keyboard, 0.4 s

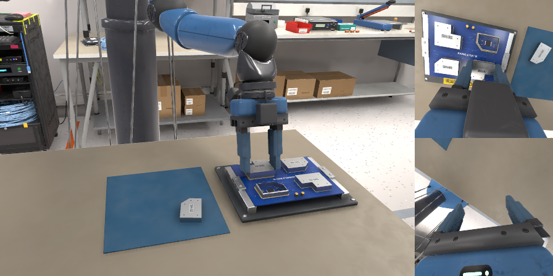R -381 120 487, 2 100 -6, -42 -5 -91, 94. L 108 307 514, 8 94 -32, -97 0 -25, 50. Base. Camera 1203, 1 44 90, 100 -3 0

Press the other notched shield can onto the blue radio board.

L> f13 s1 x13
